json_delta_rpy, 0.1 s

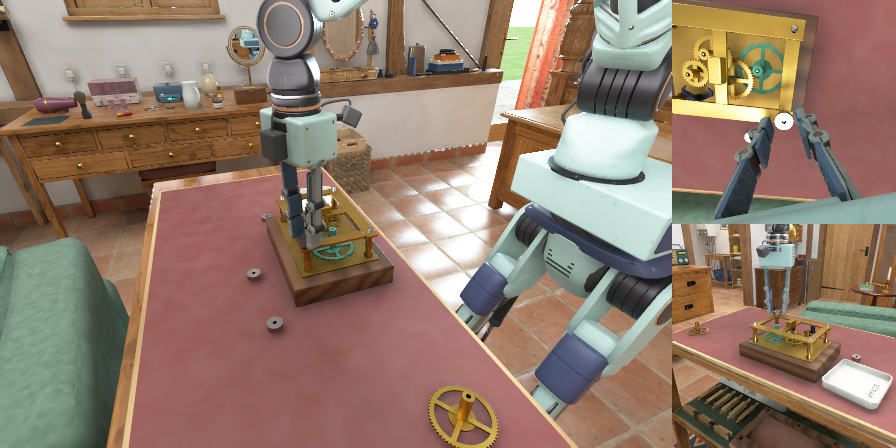R 559 -58 137, 0 0 -100, -37 93 0, 34. Base. Camera 673 398 428, -29 -81 -52, -94 35 -1

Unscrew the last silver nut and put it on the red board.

{"arm": {"grip": 0.11}}
